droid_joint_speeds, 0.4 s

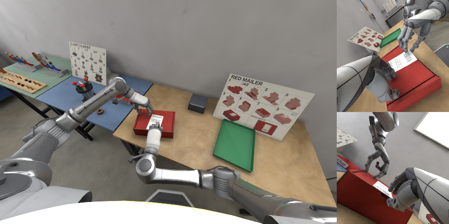R joints 26 3 -85 94 -57 -96 90, 471 114 90, 71 -5 -71, 70 -4 71, 18, tips 16 34 134, 25 67 135, 7 68 135, -11 43 72. L joints 34 47 -32 104 86 -77 -47, 583 210 95, 1 -2 -100, 0 100 -2, 34, tips 15 -26 134, 26 -76 135, 7 -76 135, -11 -44 72. Torso joints 776. Base. Head 6 50. Camera 130 10 671, 64 7 -77, 11 -99 0

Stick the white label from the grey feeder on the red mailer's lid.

[0.02, -0.01, 0.03, 0.05, 0.01, -0.01, -0.06, 0.83, 0.000, 0.000, 0.000, 0.000, 0.000, 0.000, 0.000, 0.000, 0.000, 0.000, 0.000, 0.000, 0.00, 0.00, 0.00, 0.00, 0.00, 0.00, 0.00, 0.67, 0.000, 0.000, 0.000, 0.000, 0.000, 0.000, 0.000, 0.000, 0.000, 0.000, 0.000, 0.000, 0.000, 0.000, 0.000, 0.000, 0.00, 0.00]
